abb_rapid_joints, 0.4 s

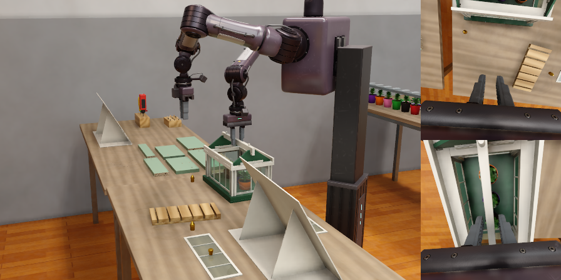R joints 89 4 -115 100 -66 -5 42, 353 34 204, 0 0 -100, 59 81 0, 26. L joints 112 38 -122 98 -70 14 22, 504 200 331, 0 0 -100, -81 59 0, 19. Torso joints 923. Base. Camera -582 1760 732, 51 -82 -26, -85 -52 -1
T_ROB_R: MoveAbsJ [88.8,3.5,-114.9,99.8,-65.7,-5.4,41.6], vmax, fine, tool0;
T_ROB_R: g_MoveTo 26.0;
T_ROB_L: MoveAbsJ [111.7,37.5,-121.5,98.0,-69.9,14.4,22.2], vmax, fine, tool0;
T_ROB_L: g_MoveTo 18.5;
Set_torso [922.6];
Set_base [0.0,0.0,0.0];

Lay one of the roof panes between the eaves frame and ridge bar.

T_ROB_R: MoveAbsJ [92.8,4.8,-112.4,103.5,-67.9,-2.4,43.8], vmax, fine, tool0;
T_ROB_L: MoveAbsJ [113.1,47.4,-123.6,106.2,-69.7,10.8,20.1], vmax, fine, tool0;
T_ROB_L: g_MoveTo 44.2;
Set_base [-0.1,0.1,0.0];
